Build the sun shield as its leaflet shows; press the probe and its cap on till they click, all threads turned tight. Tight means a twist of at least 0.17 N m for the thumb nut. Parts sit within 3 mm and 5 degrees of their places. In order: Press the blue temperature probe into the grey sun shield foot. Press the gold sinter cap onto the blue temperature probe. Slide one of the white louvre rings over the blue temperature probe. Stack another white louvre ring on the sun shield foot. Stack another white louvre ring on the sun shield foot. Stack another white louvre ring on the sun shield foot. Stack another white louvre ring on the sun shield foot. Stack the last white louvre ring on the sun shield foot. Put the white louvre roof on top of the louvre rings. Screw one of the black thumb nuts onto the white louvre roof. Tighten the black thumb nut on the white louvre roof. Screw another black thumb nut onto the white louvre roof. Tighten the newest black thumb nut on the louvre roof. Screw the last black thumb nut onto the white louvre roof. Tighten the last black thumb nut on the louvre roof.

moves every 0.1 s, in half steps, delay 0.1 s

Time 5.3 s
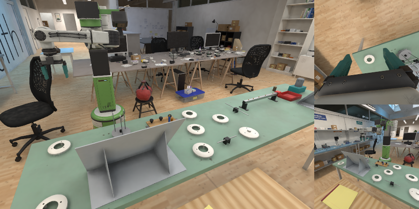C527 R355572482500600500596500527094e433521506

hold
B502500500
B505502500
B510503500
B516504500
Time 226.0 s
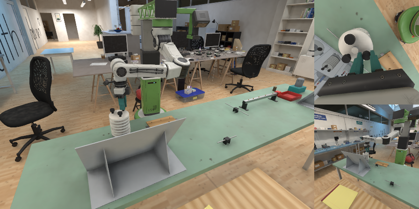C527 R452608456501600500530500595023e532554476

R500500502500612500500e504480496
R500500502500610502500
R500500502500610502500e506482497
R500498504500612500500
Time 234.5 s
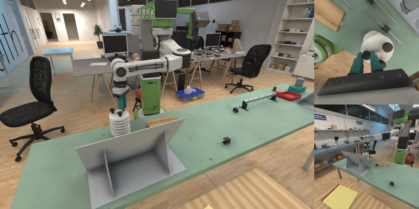C527 R452608456499600501451500413023e533543474

R506500499498612498500e500484498
R506500499498610500500
R506500497498610500500
R504500498498612500500e502492500
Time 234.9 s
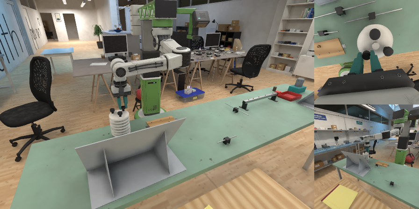C527 R452608456500600501402500478023e532541473

R504500498498612500500
R504500498498612500500e502492500
R504500498498612500500
R502500498500604500510e502492500
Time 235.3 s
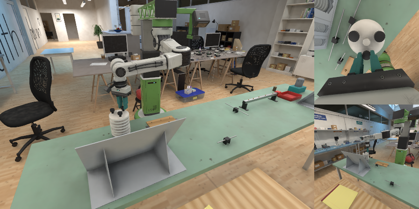C527 R452608456500600501419500558023e532540473

R502500498500564500508
hold
hold
R500498500500500500500
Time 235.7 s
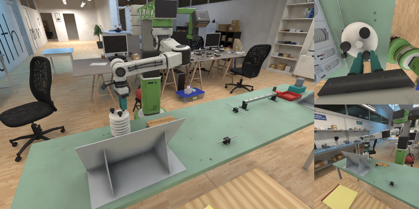C527 R452608456501600501447500585030e532539473

R500498500
R500498500500492500500
R500500500500454500500
R500500502500412500500e504506502
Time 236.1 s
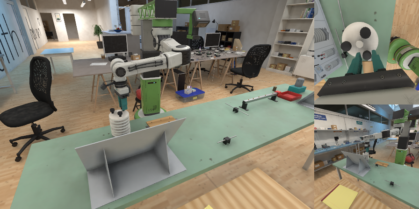C527 R452608456501600501442500581031e532539473

R500500500500392500500
R500498500500388500500e500500500
R500500500500388500500
R500498502500390498500
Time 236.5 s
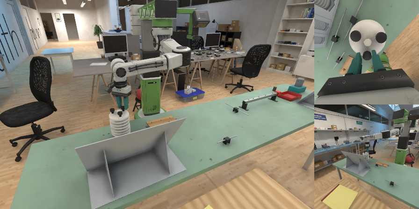C527 R452608456500600501401500515031e533540473

R500500502500390498500e498506500
R498500500500388500500
R498500500500388500500e504504502
R500500500500388500500
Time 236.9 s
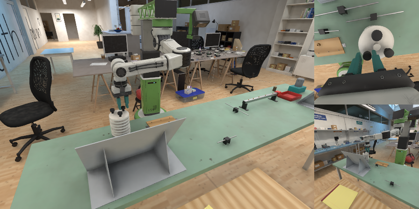C527 R452608456499600501423500437031e533542474

R500498500500388498500
R500498500500390500500e502510502
R500500500500390500500
R500500500500388500500e498506500
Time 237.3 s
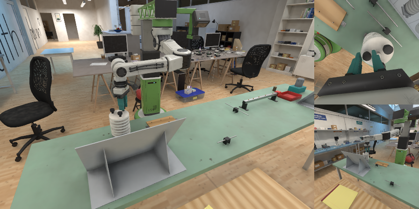C527 R452608456499600500495500400031e533544474

R498500500500388500500
R500498500500388500500
R500500500502388500500e500512502
R500500500500390500500
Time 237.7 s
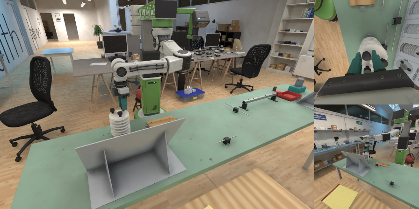C527 R452608456499600500571501430031e533547474

R500500502500390498500e496508500
R500498502500388500500
R500498500500388500500e498514502
R500500500500388500500
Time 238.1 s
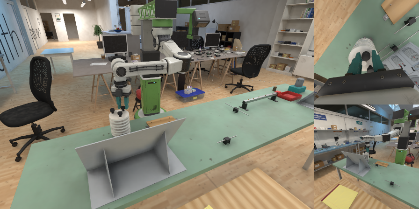C527 R452608456500600499600500506031e533549475

R500500500500390500500e498512502
R500500500500390500500
R500498500500388500500e498514502
R500500502500388500500
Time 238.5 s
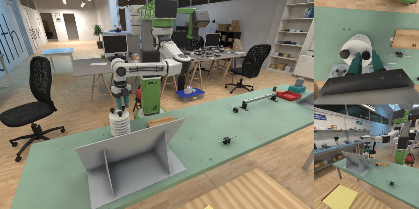C527 R452608456500600500563500578031e532553475

R500500502500388500500e498518504
R500500500500396500469
R500500500500436500500
R500498500500478500500
